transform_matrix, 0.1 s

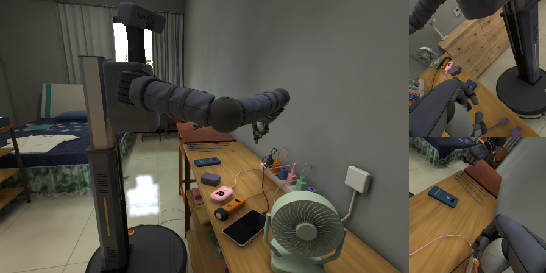R 555 -146 184, 0 0 -100, -5 100 0, 0, tips 21 44 80, 17 48 125, 7 44 74, -10 40 66, -21 35 61. L 333 246 136, -11 0 -99, 27 96 -2, 6, tips 18 -32 106, 18 -62 108, 6 -44 74, -10 -40 66, -22 -39 60. Base. Camera 181 -942 442, 17 95 -28, 99 -17 3
right matrix: -0.999 -0.050 0.002 0.555 -0.050 0.999 -0.001 -0.146 -0.002 -0.001 -1.000 0.184; gripper: 0.000; thumb: 0.021 0.044 0.080; index: 0.017 0.048 0.125; middle: 0.007 0.044 0.074; ring: -0.010 0.040 0.066; little: -0.021 0.035 0.061
left matrix: -0.957 0.268 -0.106 0.333 0.269 0.963 0.004 0.246 0.103 -0.025 -0.994 0.136; gripper: 0.006; thumb: 0.018 -0.032 0.106; index: 0.018 -0.062 0.108; middle: 0.006 -0.044 0.074; ring: -0.010 -0.040 0.066; little: -0.022 -0.039 0.060
base: 0.000 0.000 0.000

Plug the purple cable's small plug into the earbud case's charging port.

right index: 0.018 0.048 0.124
left matrix: -0.957 0.269 -0.106 0.333 0.270 0.963 0.004 0.247 0.103 -0.025 -0.994 0.114; little: -0.021 -0.039 0.060
